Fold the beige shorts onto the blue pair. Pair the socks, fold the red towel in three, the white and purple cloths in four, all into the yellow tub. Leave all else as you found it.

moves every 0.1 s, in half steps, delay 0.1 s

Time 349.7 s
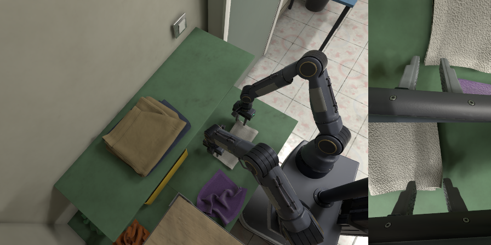C566 R549816386493598480424508564040e603699392 L511815342503599489581491441037e546705303

R502474508507500508500 L501468502514492512503
R508472506507500508500 L505464503517486513500
R510470505504502507500 L509460503521480514500
R512470505504502507500 L514460504523474513500
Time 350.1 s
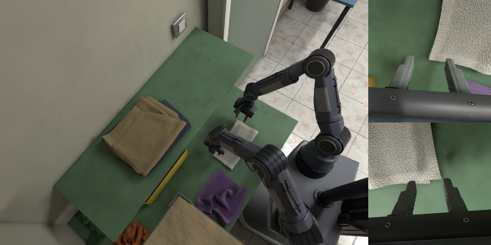C566 R549810389488598485423500564040e608694390 L511808343493600501585506448046e551698299

R515472506504502507500 L513464502523472513504
R515478506504502505500 L515476501520472508500
R515482506502502506500 L516486503518474505500
R515486506502502506500 L516494505515476501500
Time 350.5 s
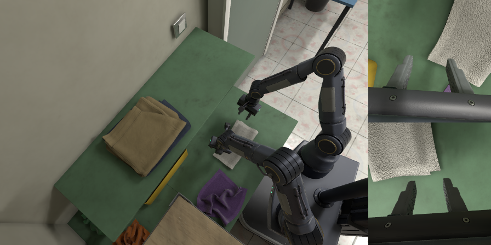C566 R552805390483598488425495565040e614690388 L514802344484598514593520469050e559689294

R517486507504502505500 L518498505517474501504
R518488505503502503500 L520500504519474500500
R519490506501502504500 L523500505519474500500
R517490507502502506500 L523500507519474500500
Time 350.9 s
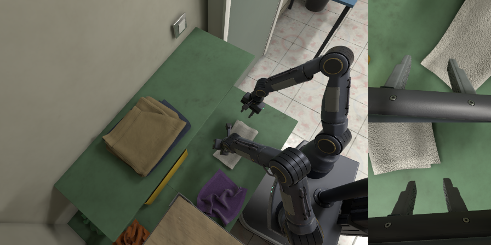C566 R555802392479597490426491567040e619688387 L518802345480595523597523490054e563687293

R517490507 L523502507521474501500
R518492505501502504500 L523502507522474503500
R516492505501504504500 L521502508520474504503
R516490505501504504500 L521502508518474505500
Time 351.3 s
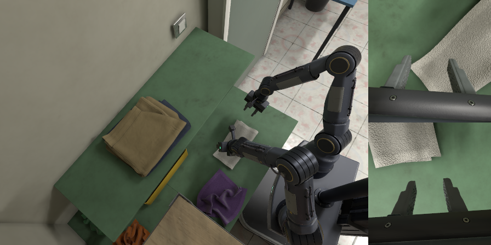C566 R559801394476597491427488568040e624686386 L523803348472590533596524513054e568686293

R514490504501502504500 L523502507518476505504
R514490504 L523502507516476505500
R512490505501502502500 L523502505516474505500
R512490505501502504500 L523504507516474503500
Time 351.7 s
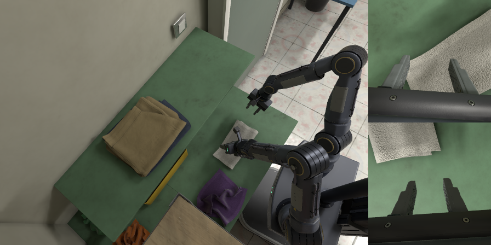C566 R562799395474596492429486569040e627685384 L527803350462584538591525534058e576687297

R511490503 L521506508517476501500
R509490501501502502500 L523506507518476498500
R509490501501502502500 L523508507518476498500
R509488503501502504500 L524508509520476498500
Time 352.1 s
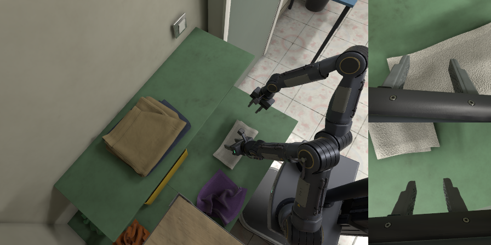C566 R564797397471596493430484570040e631683383 L532805352455579541582519554058e586689301

R509488503 L526508508522476495500
R507488502499500503500 L525510506522476495500e511512513
R506490500499500503500 L524510509522476497500e513514515
R505492503 L521508508518480498500
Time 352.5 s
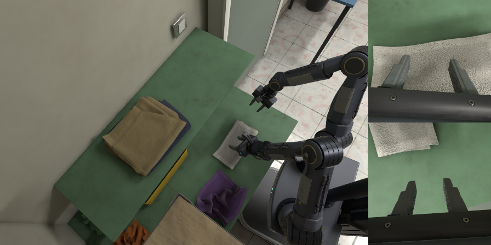C566 R566795398469595493431483570040e633682381 L537807354449574544571507570058e590692305

R504494501500502500500 L516506505512486498500
L507502502508492498500
L502500499
hold
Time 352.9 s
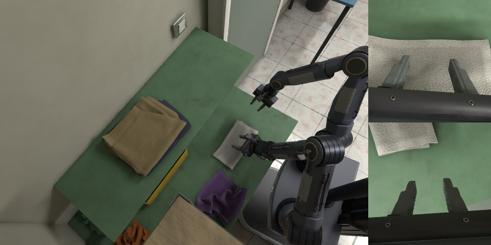C566 R567794398469595493432483571040e634682380 L540808355446571545564500577058e593695307

hold
hold
hold
R501496496
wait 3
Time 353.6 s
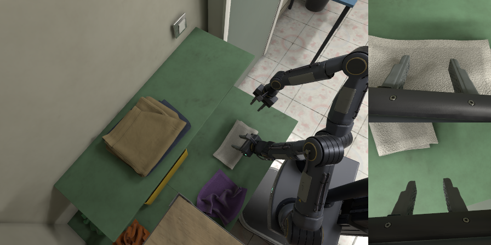C566 R566794398469595493432483571040e635682380 L540808355446571545564500577058e593694307

L500506500
L501514502
L499522504500498500500
L499526504
L501526504500498500500
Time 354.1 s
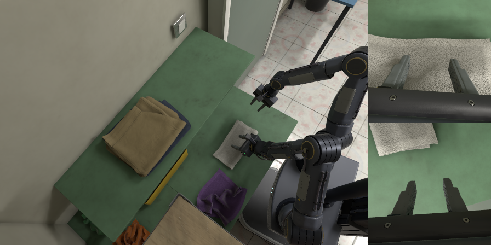C566 R566794398469595493432483571040e635682380 L540811356446571545564500577058e592697309

L501522502
L500518500
L499514498
L501512497
